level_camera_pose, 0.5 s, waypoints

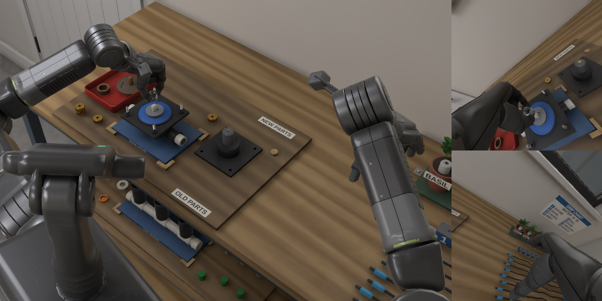R 264 731 675, 0 100 0, 77 0 64, 96, tips 15 -12 123, 21 106 124, 4 106 125, -13 107 122, -28 104 102. L -181 914 1064, 0 100 0, -65 0 -76, 6, tips 15 -32 124, 15 -63 126, 6 -45 63, -10 -43 55, -22 -42 51. Base. Camera 1061, 0 72 69, 100 0 0
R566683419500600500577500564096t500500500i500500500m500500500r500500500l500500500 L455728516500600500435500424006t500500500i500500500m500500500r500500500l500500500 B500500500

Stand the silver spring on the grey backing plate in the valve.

L454736516500600500435500424000t500491498i501509498l501501501
